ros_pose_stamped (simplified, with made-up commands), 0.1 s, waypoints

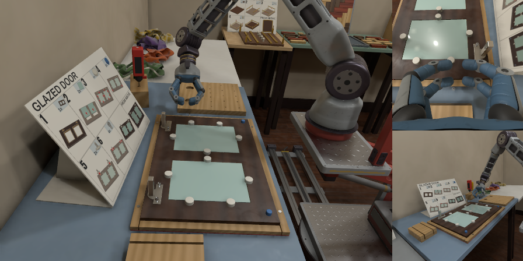R 808 -40 898, -1 69 -73, 100 2 0, 16, tips 18 -16 131, 18 16 130, -18 16 131, -18 -16 131. Base. Camera 800 875 1356, -3 -85 -53, -100 0 5
pose: {position: {x: 0.8082, y: -0.0399, z: 0.8984}, orientation: {x: -0.652, y: -0.662, z: -0.259, w: 0.265}}
gripper: {position: 0.0156}
thumb: {thumb_x: 0.0183, thumb_y: -0.0159, thumb_z: 0.1307}
index: {index_x: 0.0184, index_y: 0.0158, index_z: 0.1304}
middle: {middle_x: -0.0184, middle_y: 0.0158, middle_z: 0.1305}
ring: {ring_x: -0.0184, ring_y: -0.0157, ring_z: 0.1306}
base: {forward: 0.0000, left: 0.0000, turn_left: 0.000}

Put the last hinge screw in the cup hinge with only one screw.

pose: {position: {x: 0.8010, y: -0.0507, z: 0.8866}, orientation: {x: -0.667, y: -0.671, z: -0.227, w: 0.230}}
gripper: {position: 0.0159}
thumb: {thumb_x: 0.0183, thumb_y: -0.0157, thumb_z: 0.1310}
index: {index_x: 0.0184, index_y: 0.0150, index_z: 0.1307}
middle: {middle_x: -0.0184, middle_y: 0.0159, middle_z: 0.1304}
ring: {ring_x: -0.0184, ring_y: -0.0161, ring_z: 0.1306}
base: {forward: 0.0000, left: 0.0004, turn_left: 0.000}
